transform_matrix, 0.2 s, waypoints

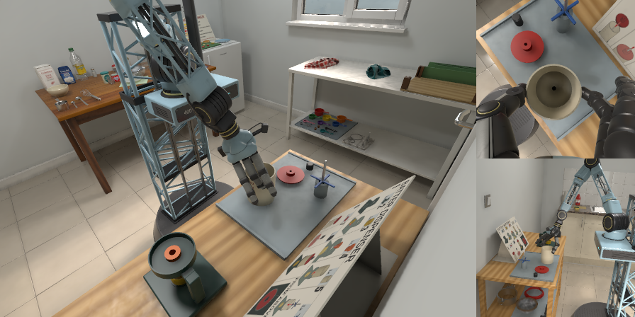R 525 -56 900, 30 32 -90, 74 -67 0, 93, tips 0 -63 176, 30 112 167, 0 54 178, -30 112 167. Camera 935 -530 1418, -59 55 -59, 72 69 -7
matrix: 0.606 0.738 0.297 0.525 0.665 -0.675 0.320 -0.056 0.437 0.004 -0.899 0.900; gripper: 0.093; thumb: 0.000 -0.063 0.176; index: 0.030 0.112 0.167; middle: 0.000 0.054 0.178; ring: -0.030 0.112 0.167

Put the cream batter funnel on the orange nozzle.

matrix: 0.609 0.735 0.299 0.525 0.662 -0.678 0.319 -0.057 0.437 0.004 -0.899 0.906; gripper: 0.079; thumb: 0.000 -0.045 0.176; index: 0.030 0.104 0.171; middle: 0.000 0.031 0.176; ring: -0.030 0.104 0.171
